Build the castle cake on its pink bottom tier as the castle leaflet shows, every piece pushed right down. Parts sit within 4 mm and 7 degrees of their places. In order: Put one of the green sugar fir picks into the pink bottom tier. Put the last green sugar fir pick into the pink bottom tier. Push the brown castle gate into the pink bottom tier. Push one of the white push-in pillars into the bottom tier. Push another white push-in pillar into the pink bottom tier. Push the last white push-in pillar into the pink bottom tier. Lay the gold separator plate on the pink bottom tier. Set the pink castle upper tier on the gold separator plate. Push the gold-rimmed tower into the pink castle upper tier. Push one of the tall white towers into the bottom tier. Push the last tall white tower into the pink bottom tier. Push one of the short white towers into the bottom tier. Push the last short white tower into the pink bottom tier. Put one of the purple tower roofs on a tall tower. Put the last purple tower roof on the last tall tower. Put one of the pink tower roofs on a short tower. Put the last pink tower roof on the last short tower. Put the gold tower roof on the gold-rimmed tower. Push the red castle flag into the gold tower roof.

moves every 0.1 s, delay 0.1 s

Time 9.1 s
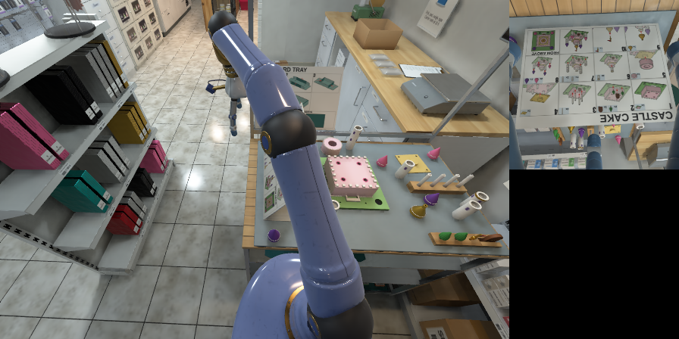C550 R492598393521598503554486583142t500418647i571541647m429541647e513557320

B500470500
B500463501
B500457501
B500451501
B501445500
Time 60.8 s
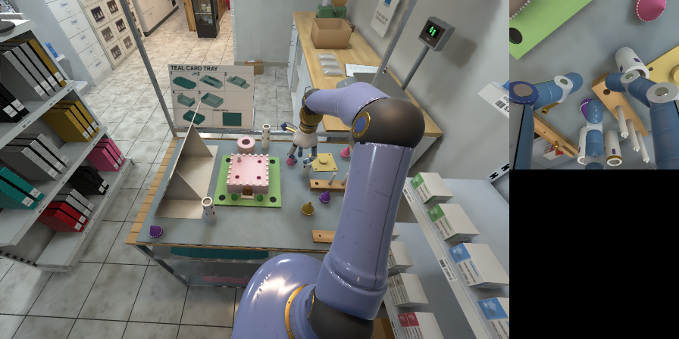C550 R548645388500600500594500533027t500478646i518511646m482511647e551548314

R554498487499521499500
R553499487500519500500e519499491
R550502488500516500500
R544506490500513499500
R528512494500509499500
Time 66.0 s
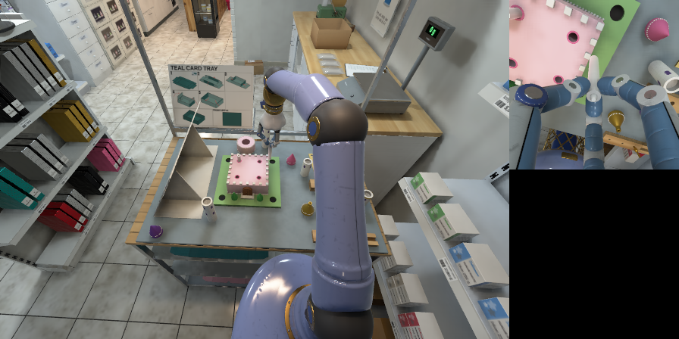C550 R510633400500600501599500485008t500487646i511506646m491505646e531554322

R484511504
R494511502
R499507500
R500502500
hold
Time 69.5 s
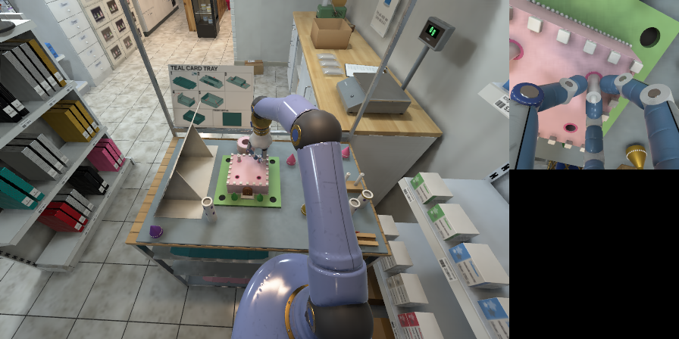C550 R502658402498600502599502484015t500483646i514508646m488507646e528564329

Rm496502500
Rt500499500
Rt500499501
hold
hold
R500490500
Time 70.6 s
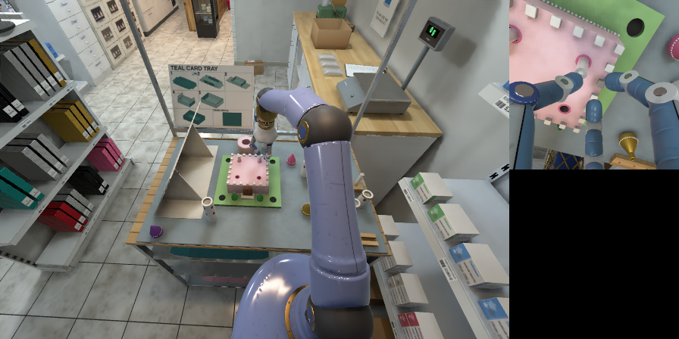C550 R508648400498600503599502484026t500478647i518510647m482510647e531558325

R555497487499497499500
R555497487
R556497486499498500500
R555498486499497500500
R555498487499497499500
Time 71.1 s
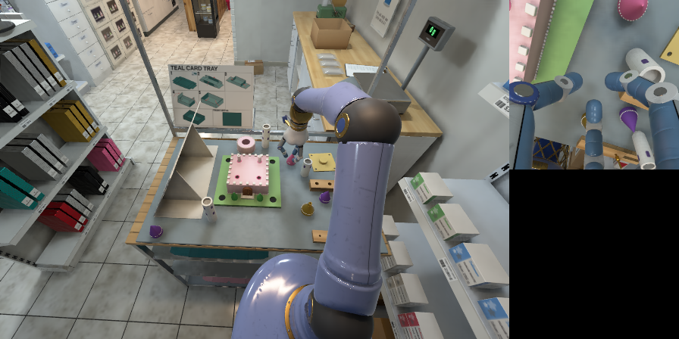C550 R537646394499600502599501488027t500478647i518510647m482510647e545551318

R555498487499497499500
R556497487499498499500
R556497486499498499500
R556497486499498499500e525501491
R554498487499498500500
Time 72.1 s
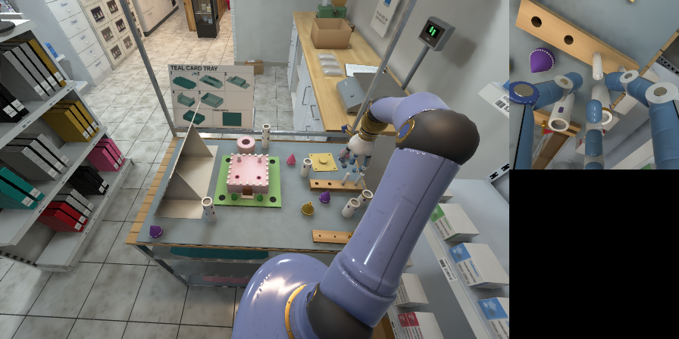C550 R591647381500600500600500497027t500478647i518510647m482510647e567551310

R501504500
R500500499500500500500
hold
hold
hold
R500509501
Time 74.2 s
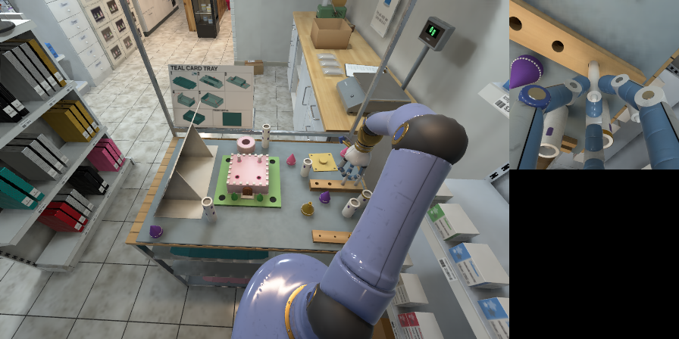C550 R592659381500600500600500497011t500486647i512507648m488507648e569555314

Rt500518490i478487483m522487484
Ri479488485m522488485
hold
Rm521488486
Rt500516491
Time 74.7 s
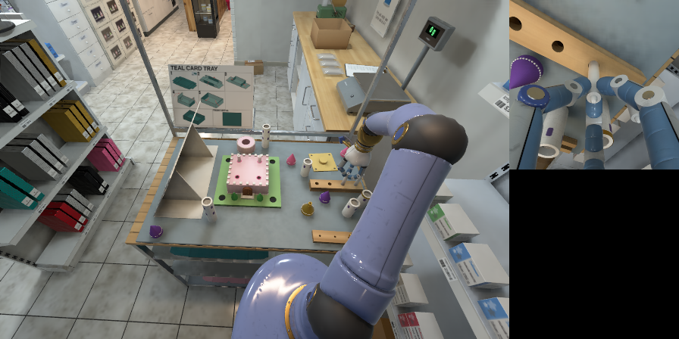C550 R592659381500600500600500497008t500488646i510506646m489506646e569555314

hold
R500498500
R500492500
R500484500
R500476500
R498471500
R491466500500497500500
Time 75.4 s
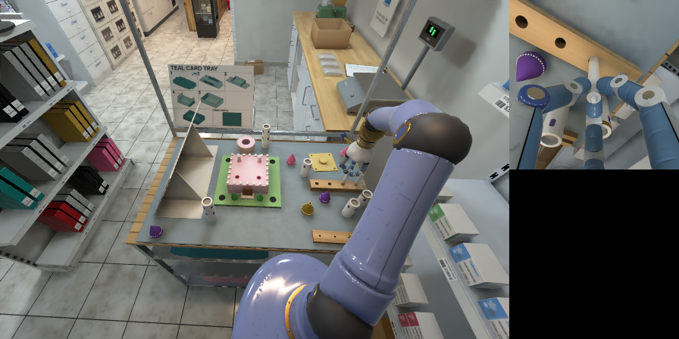C550 R592653381500600500600500497008t500488646i510506646m489506646e568553312

R481464500499495500500
R466471500499493500500
R453482500500492500500e483487491
R447491500500491500500
R446495500500490500500
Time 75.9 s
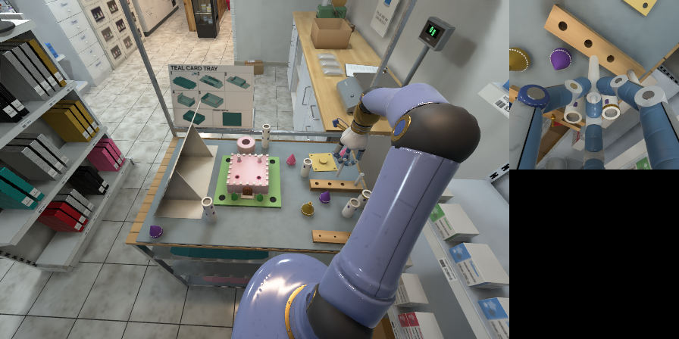C550 R578638381501600500600499506008t500488646i510506646m489506646e561546307

R445497501499489501500
R445496501499489501500
R446496500500489500500
R446496500500488500500
R445497500500488501500
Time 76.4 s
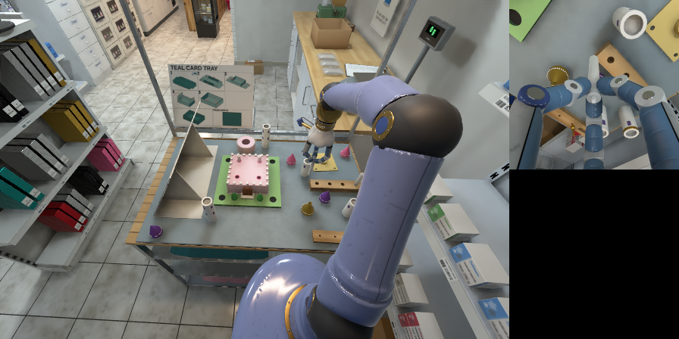C550 R546635381501600500596499528008t500488646i510506646m489506646e548541305

R445497500500488501500
R446496500500488500500e487501505
R446496500500488500500
R446496500500488501500
R445496500500488501500
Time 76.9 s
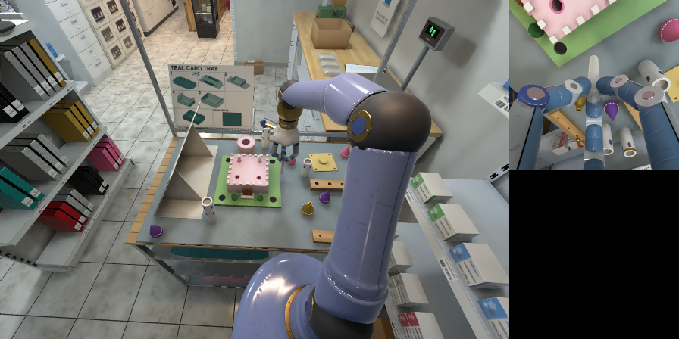C550 R517634381501600500587499548008t500488646i510506646m489506646e540543308

R446496500500489500500
R446497500500490500500
R446497500500491501500
R450498500500492501500
R460505500500494500500
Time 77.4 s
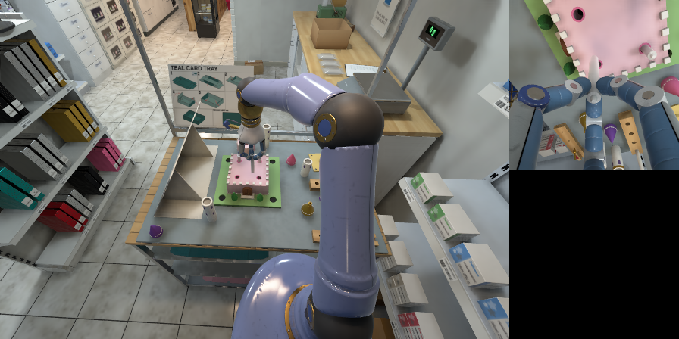C550 R491632380501600500578500563008t500488646i510506646m489506646e531546313

R473512500501496500500
R486513500501497501500i480488486m520487486
R495511500
R500506500
hold
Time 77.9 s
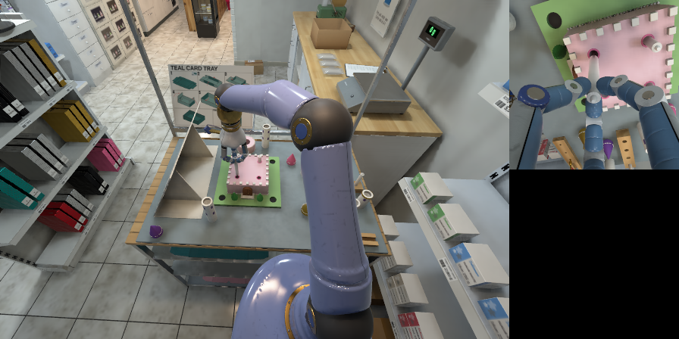C550 R478637380500600500573499568008t500488646i510506646m489506646e524551317

hold
R500500500
hold
R500503500
R500506500499500500500
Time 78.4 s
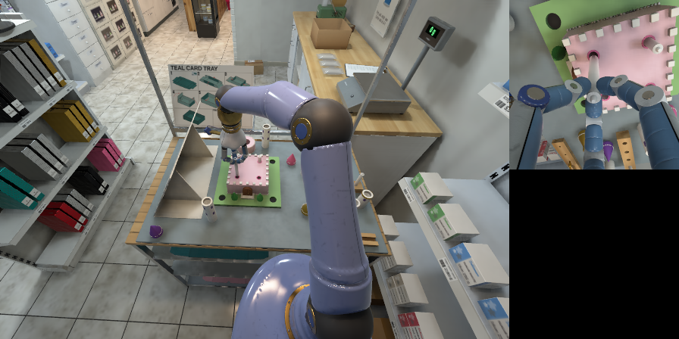C550 R478638380500600501573500568008t500488646i510506646m489506646e525551317

R500507500
R500506500
R500506500e503503503
R500508500
R500514500
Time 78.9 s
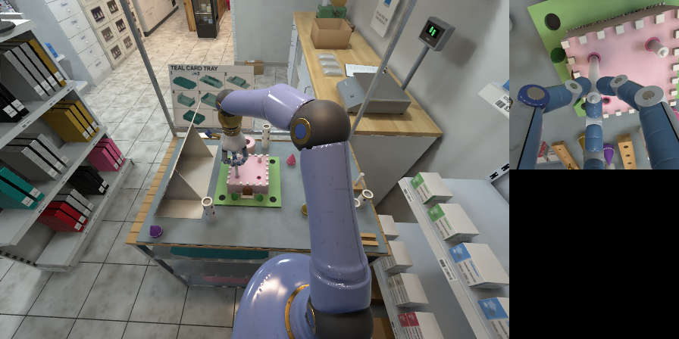C550 R478642380500600500573500568008t500488646i510506646m489506646e525552319

R500520500
R500523500
R500524500
R500521500
R500518499
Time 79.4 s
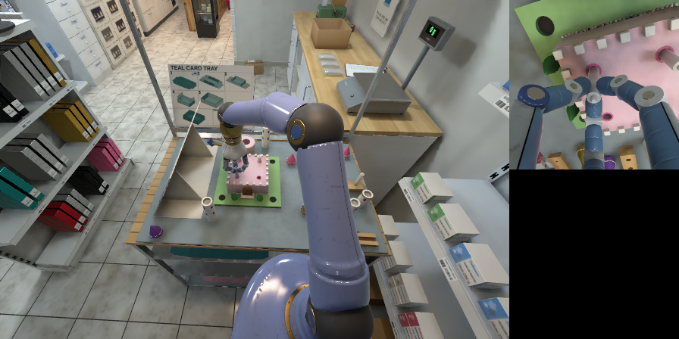C550 R478653381500600499573500568008t500488646i510506646m489506646e524556323

R500513500
R500509500
R500504500
hold
hold
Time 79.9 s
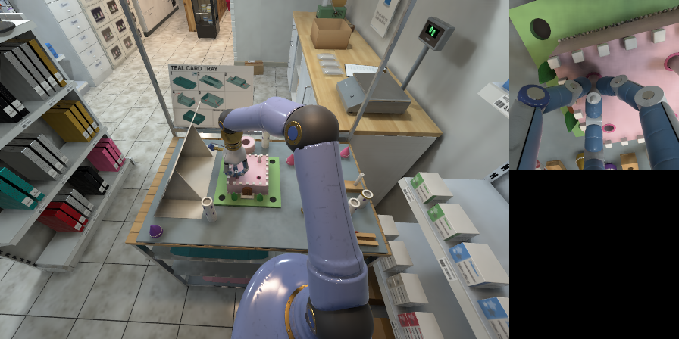C550 R478657381500600500573500568008t500488646i510506646m489506646e523557324

R501502500
R501501500t500512493i485490490m516490490
Rt500504498i495496497m506496497
R500501500t500499500i500501500m499500500
Rt500499500i501501500m499501500
Rt500499500i501501500m498501500
Rt500498500i502501500m498501500
Rt500495500i505503500m495503500
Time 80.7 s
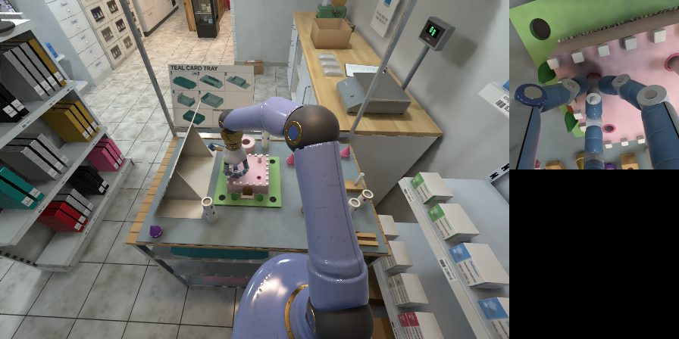C550 R478657380500600500573500568013t500485646i512507647m487507647e523557323

Rt500494500i505503500
Rt500496500
Rm499501500
hold
hold
R500490500
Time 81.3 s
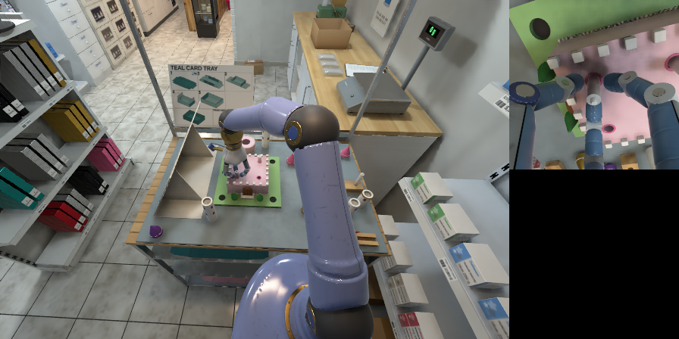C550 R478657380500600500573500568024t500480646i517510647m483510647e523557323

R503481500t500499500i502501500m499501500
R516476500
R531476499
R545484499e527484488
R552493499e530487489
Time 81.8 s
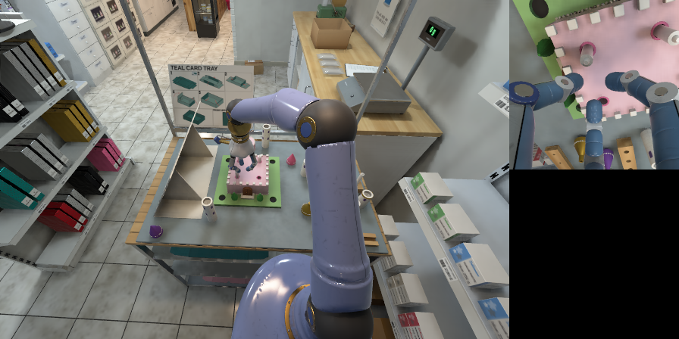C550 R487647380500600500573500568026t500479646i519511647m482510647e527552319

R556498500
R556498500
R557498500
R556498499
R557498499
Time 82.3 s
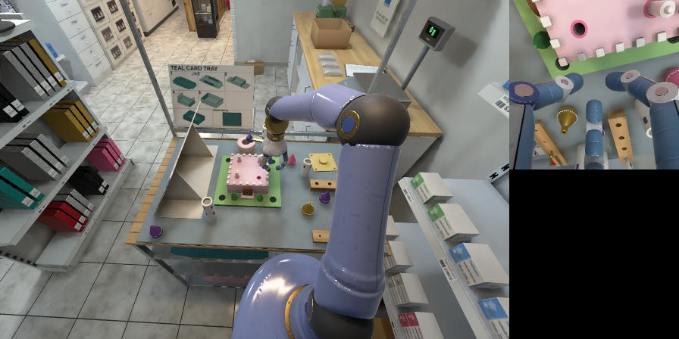C550 R517646381500600500573500568027t500479646i519511647m482511647e542546313

R557499499
R557499500e524500493
R556498500e524501494
R556498500e522502494
R556498499e521503495
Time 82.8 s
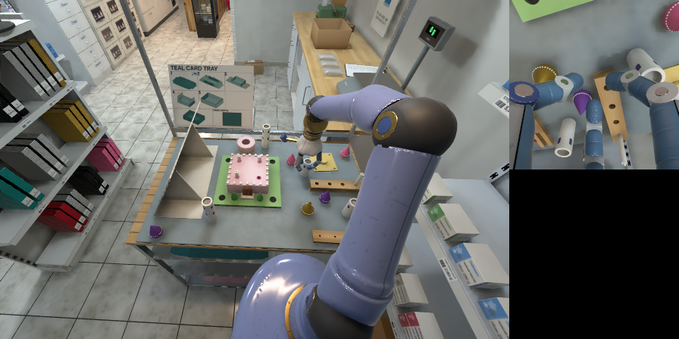C550 R547645381500600500573500568027t500479646i519511647m482511647e554545309

R556499499
R557498500
R557498500
R556498499
R556499499
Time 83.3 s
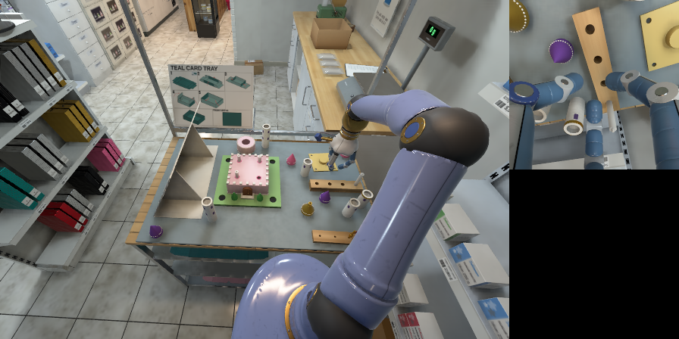C550 R577644381500600500573500568027t500479646i519511647m482511647e565548307

R556499500
R553503500e524516502
R547507499e523517503
R530513499
R513516500
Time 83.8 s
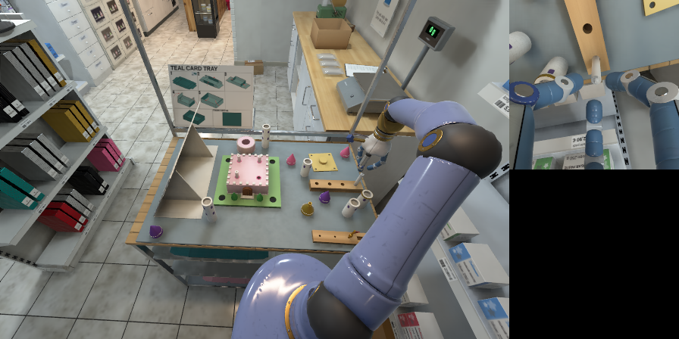C550 R604646381499600500573501568027t500479646i519511647m482511647e577556308

R503511500
hold
hold
hold
hold
hold
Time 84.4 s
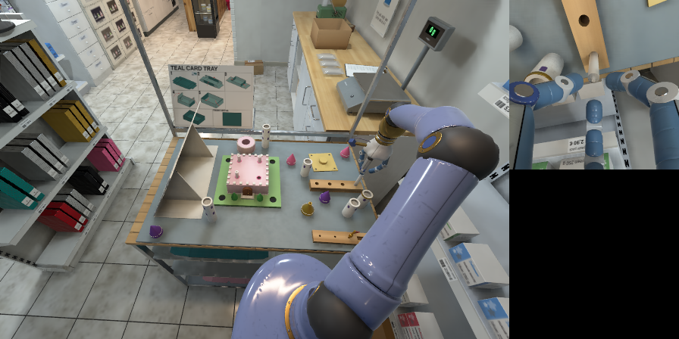C550 R605650380500600500573500568027t500479646i519511647m482511647e579558309

R499509500
R499517500
R499521501
R500519500
R500512500
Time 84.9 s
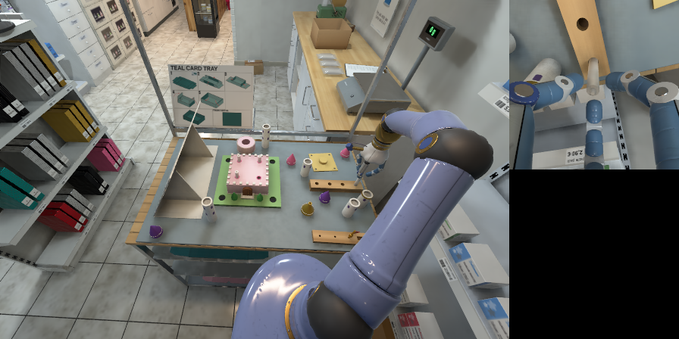C550 R605657381500600500573500568027t500479646i519511647m482511647e580560310

hold
hold
Rt500502500i497499500m503498500
Rt500504500i495497500m504497500
Rt500504500m505497500
Rt500504500i495497500m505497500
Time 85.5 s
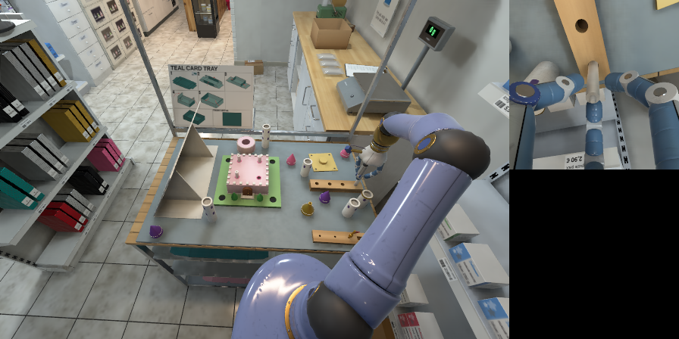C550 R605659381500600500573500568023t500481646i517510647m484509647e581561311

Rt500504500i495497500m505497500
Rt500504500i495497500m505497500
Rt500504501i495497500m505497500
Rt500502499i495497498m505498498
Rt500509495i488493492m513493492
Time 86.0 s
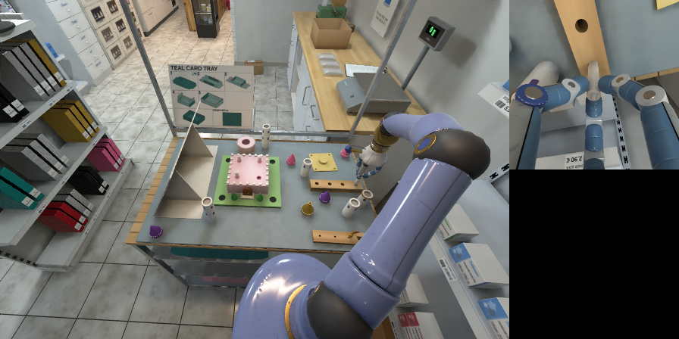C550 R605659381500600500573500568011t500486647i511507648m489506648e581561311

Rt500515491i480489486m520489486
Rt500517490i479488484m521488484
Rt500516491i479488485
Rm520489486
Ri480488486
hold
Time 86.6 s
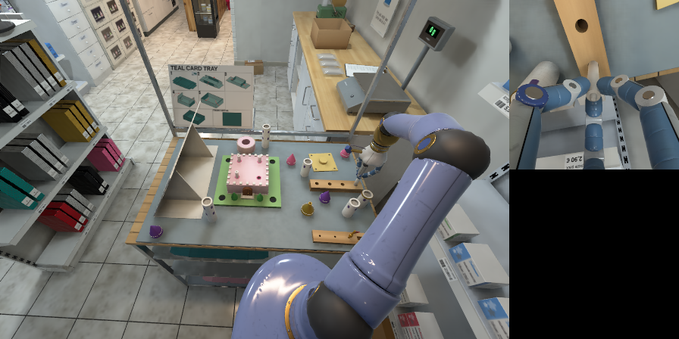C550 R605659381500600500573500568008t500487646i510506646m491505646e581561311

R500498499
R500492500
R500484500
R499477500
R497473499500498500500
R485473500499494500500
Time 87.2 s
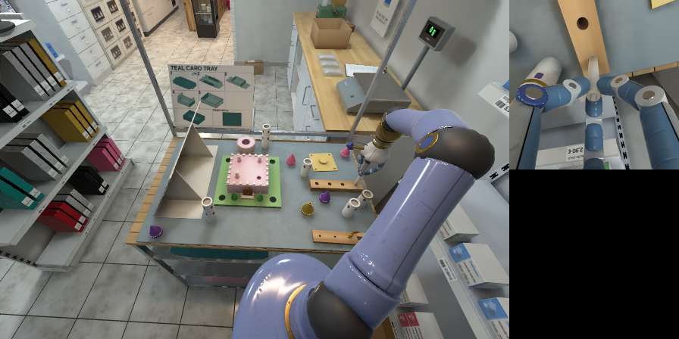C550 R605651381500600500573500568008t500487646i510506646m491505646e579557309

R470476500499489500500
R456483501500485500500e485484492
R449489500500483500500
R447492500499481501500
R446493501499479501500
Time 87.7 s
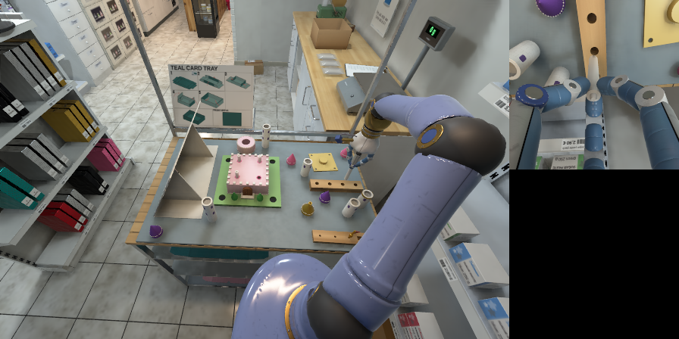C550 R585642381501600500554499584008t500487646i510506646m491505646e570549305

R446493501499478501500
R447493500499477501500
R447493500499476501500
R447493500500476501500e489496502
R446493500500476501500
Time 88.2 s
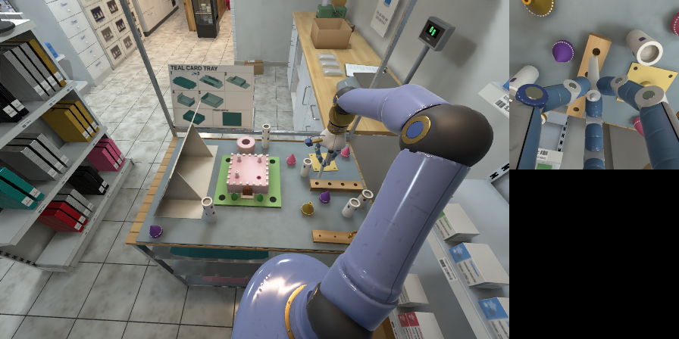C550 R560638380500600499519501598008t500487646i510506646m491505646e563545305

R447493500499476501500
R446493501499476501500
R446493501500477501500
R447493500500478501500
R447493500500479501500
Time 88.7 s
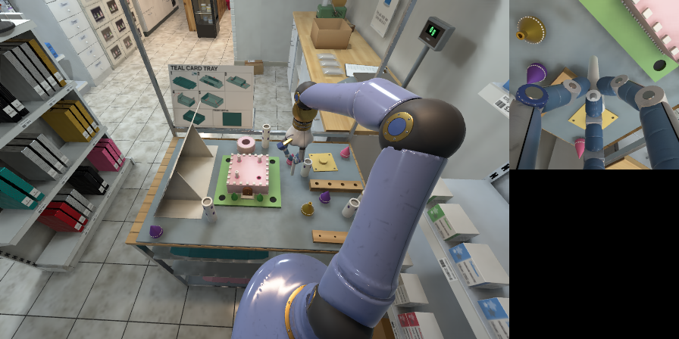C550 R531635380500600499476501597008t500487646i510506646m491505646e555545308

R447493501500481501500e486507513
R449494501500483501500
R460502500500487501500
R472510500500491501500
R485513500500495501500
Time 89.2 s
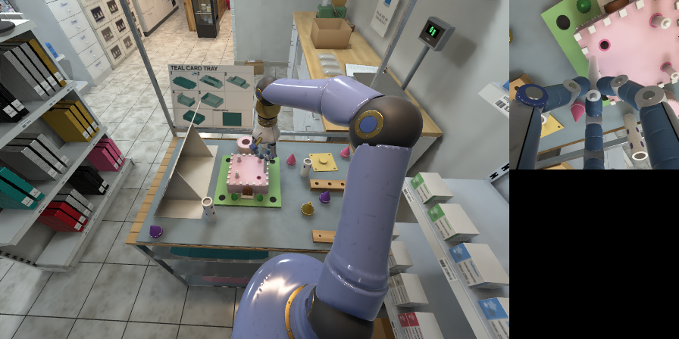C550 R505633380499600498446501584008t500487646i510506646m491505646e547548315

R495511500
R499506500
hold
R500500500
Ri481487486m519489487
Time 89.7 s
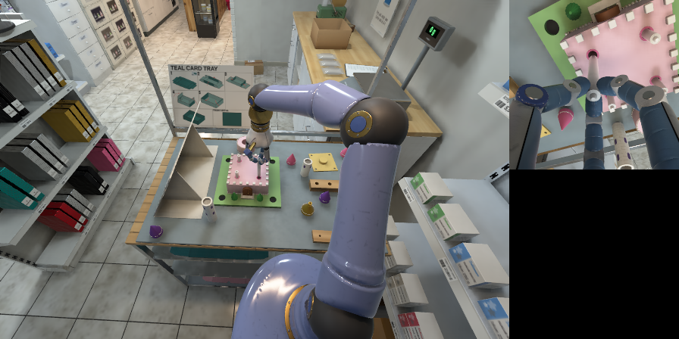C550 R501637380499600498442501582008t500487646i510506646m491505646e545550317

R501500499
R501504499
R501507498499500501500
R501507499
R501506499
R500506499
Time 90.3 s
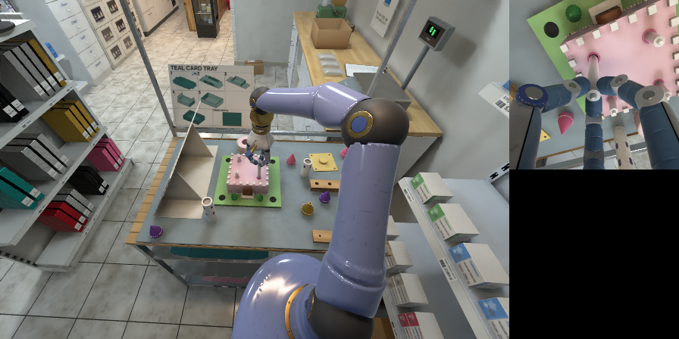C550 R501640380498600498442501582008t500487646i510506646m491505646e546551318

R500507500
R500513501
R500519500
R500523499
R500524500
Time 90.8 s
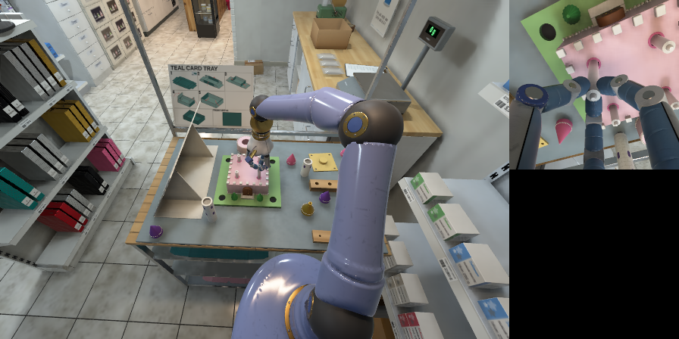C550 R501647380498600497442501581008t500487646i510506646m491505646e546553320

R500522500
R500519500
R500513500
R500509500
hold
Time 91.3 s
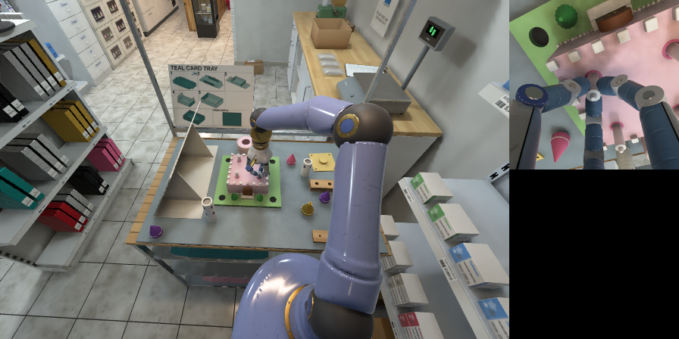C550 R501657380498600498442501582008t500487646i510506646m491505646e546556324

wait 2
R501502500
R501501500t500512494i485490491m514491491
R500501500t500504498i495496497m505497497
Rt500499500i501500500m499500500
Rt500499500i501501500m499501500
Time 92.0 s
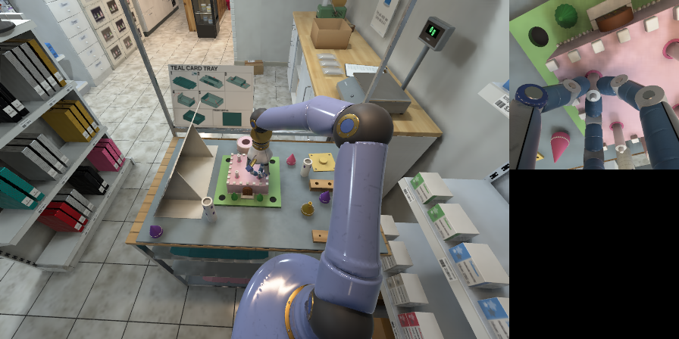C550 R501656380498600498442501582008t500486646i510506646m490505646e546556323

Rt500498500i501501500m499501500
Rt500498500i502501500m498501500
Rt500495500i505503500m495503500
Rt500495500m494504500
Rt500497500
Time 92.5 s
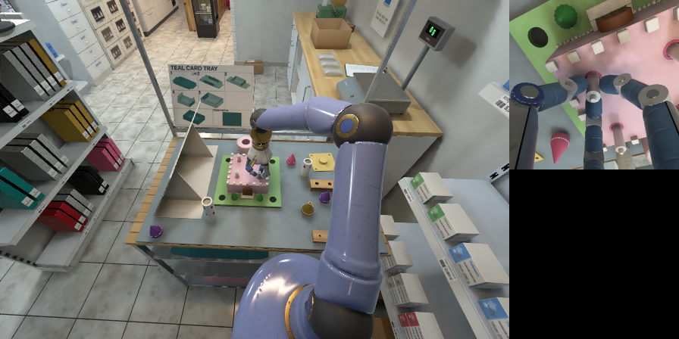C550 R501657380498600498442501582016t500483646i514508647m487507646e546556323

hold
hold
hold
R500491500e504498497
R502482500t500497500i503502500m497502500
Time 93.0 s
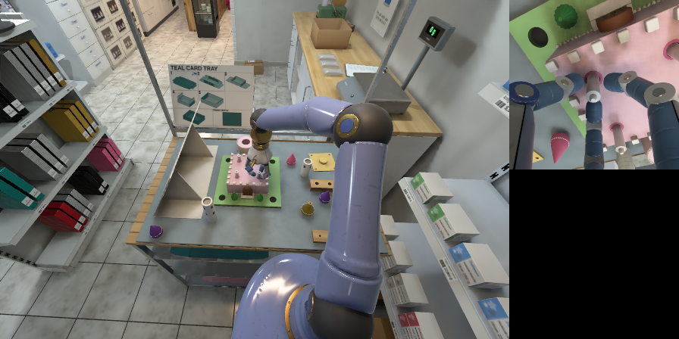C550 R501657380498600497442501582024t500479646i517510647m482510646e546556323

R513477506t500491500i508505500m492505500
R525478512501500500500t500486500i512507500m488507500
R537487518501500499500
R545497522
R548502524501501499500
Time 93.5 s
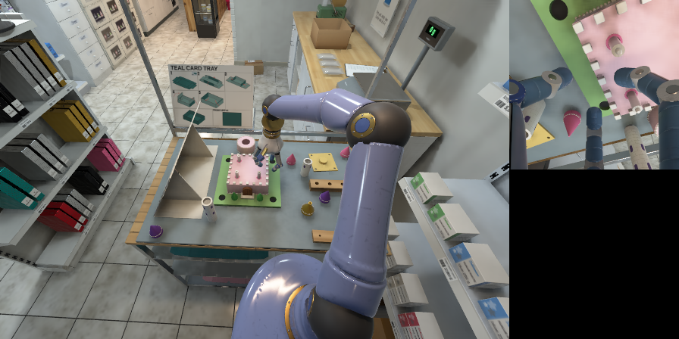C550 R513647386498600499442500582050t500466646i528516647m472516646e550554320

R548503524
R548503523501501499500e519514507
R549503524501501499500e519516507
R549503525502501498500e516517507
R548503524
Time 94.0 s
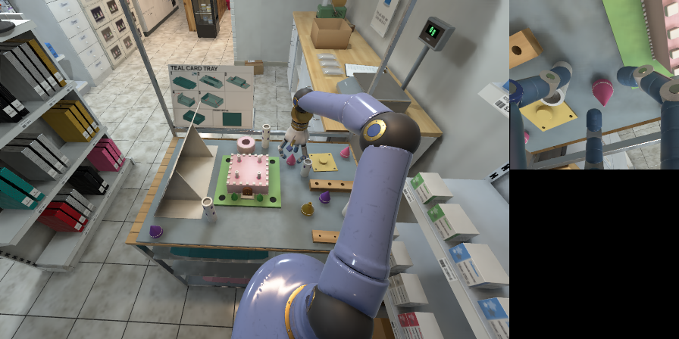C550 R539649399499600500444500583053t500465646i529517647m470517647e560561323

R547503523502501499500
R548503524502501499500
R548504524502501498500
R548507524
R544516522502500499500
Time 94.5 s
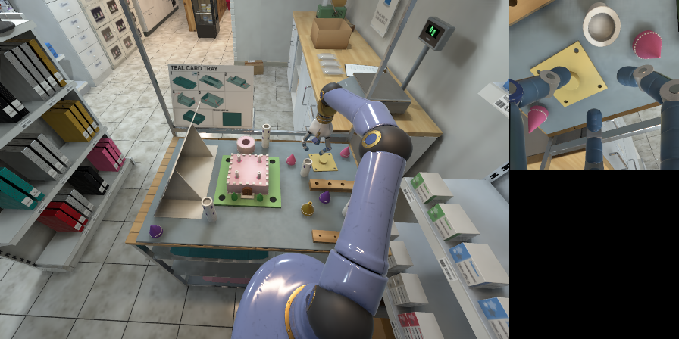C550 R564651412501600502445499583053t500465646i529517647m470517647e566573329

R538526520502500499500
R527535514502501498500
R515540509
R507534505
R502524502
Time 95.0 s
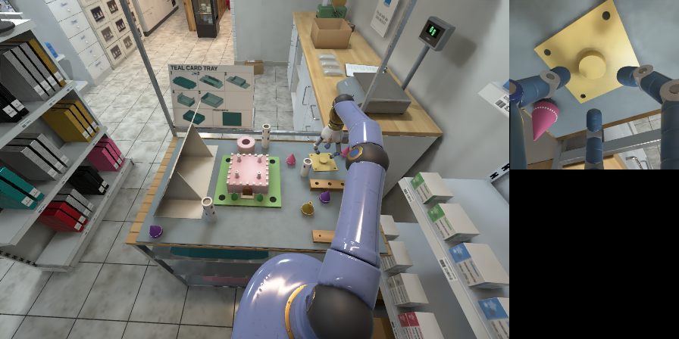C550 R580668419502600504445498584053t500465646i529517647m470517647e567594337

R500512501
R499503500
hold
hold
R500507499
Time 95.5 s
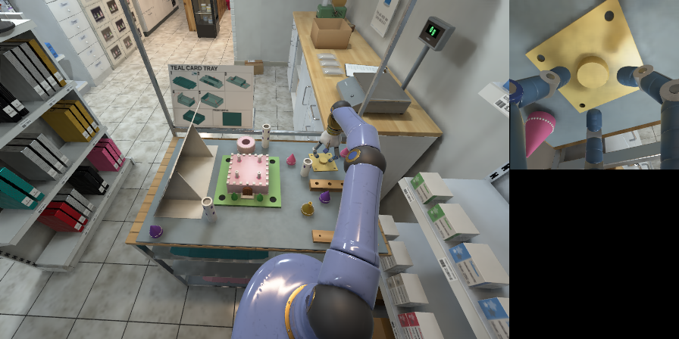C550 R580671420503600504445498584053t500465646i529517647m470517647e568595337

R500515499
R501519499500499500500
R501517499
R500510499
hold
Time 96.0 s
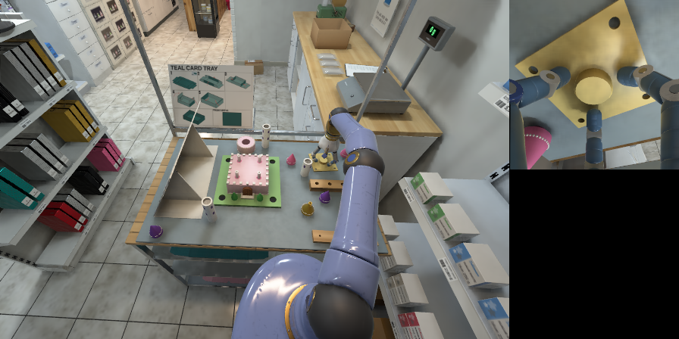C550 R580679419503600504445498583053t500465646i529517646m470517647e568598337

hold
Rt500502500i499499500m502499500
Rt500507500i494496500m507496500
Rt500511500i491494500m510494500
Rt500508501i494496501m507496500
Rt500503499i497498499m504497498
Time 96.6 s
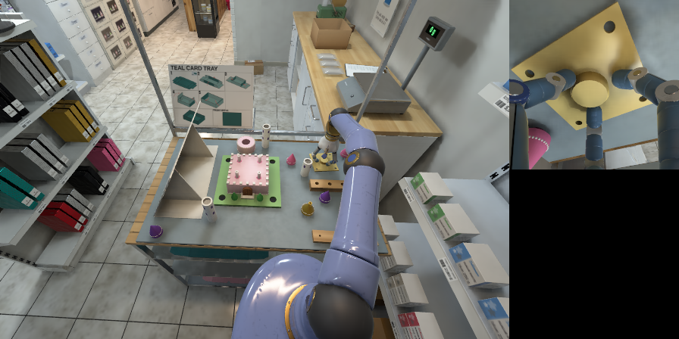C550 R580679419502600505445498583039t500472647i523513646m476514647e568598337

Rt500507497i492496496m511493495
Rt500512494i487492492m517489491
Ri488493494m516489492
Rt500514495i487493494m517487492
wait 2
R500491500
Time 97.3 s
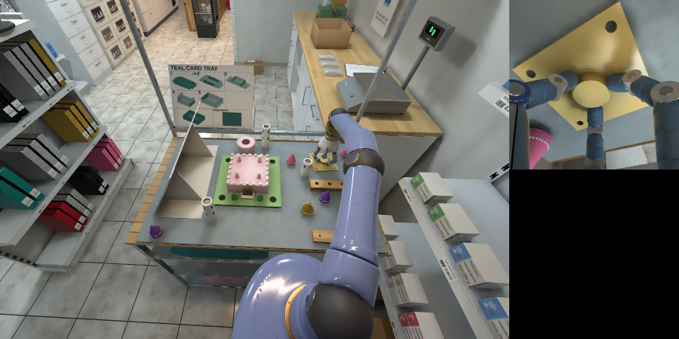C550 R580679419503600504445498583034t500473646i519511644m478514646e568598337

R500481500
R499466500
R496457499500501500500
R489451496e499472493
R481452494500501500500
